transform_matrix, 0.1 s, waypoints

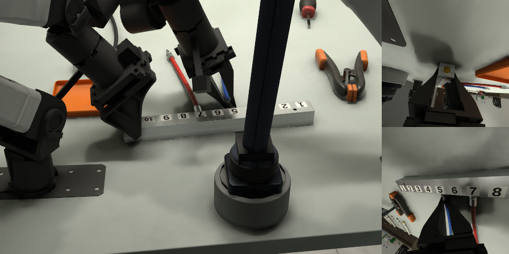R 217 10 21, 8 -40 -91, -12 91 -41, 10. L 163 164 17, 7 -63 -78, 99 12 0, 30. Camera -638 103 578, 82 -3 -58, -4 -100 -1
right matrix: -0.990 -0.118 0.075 0.217 -0.138 0.906 -0.399 0.010 -0.021 -0.406 -0.914 0.021; gripper: 0.010
left matrix: -0.094 0.993 0.071 0.163 0.771 0.118 -0.626 0.164 -0.630 -0.004 -0.777 0.017; gripper: 0.030

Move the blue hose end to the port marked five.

right matrix: -0.990 -0.123 0.074 0.220 -0.142 0.906 -0.399 0.010 -0.018 -0.405 -0.914 0.020; gripper: 0.018
left matrix: -0.092 0.993 0.071 0.164 0.771 0.116 -0.626 0.164 -0.630 -0.003 -0.777 0.017; gripper: 0.021
